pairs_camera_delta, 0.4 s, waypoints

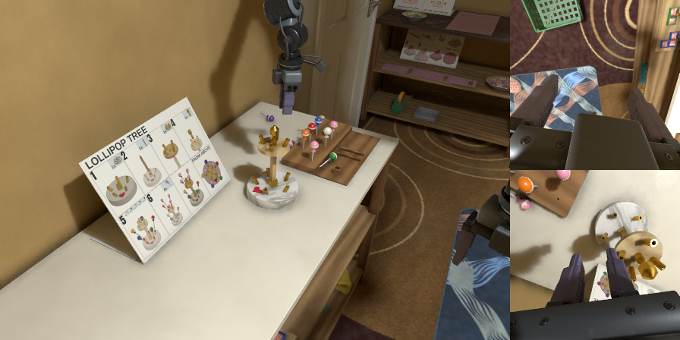R 91 -186 1240, -5 83 55, 18 55 -81, 31. L 373 163 655, -1 82 57, -68 -42 60, 94. Base. Camera 814, 1 -82 -57

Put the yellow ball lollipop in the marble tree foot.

R: position x=+52 y=-24 z=+136 rotation rx=-1.6 ry=-11.3 rz=-3.1 | L: position x=+0 y=+0 z=+0 rotation rx=-0.1 ry=+0.0 rz=+0.0 | base forward=+0 left=+0 turn_left=+0.0
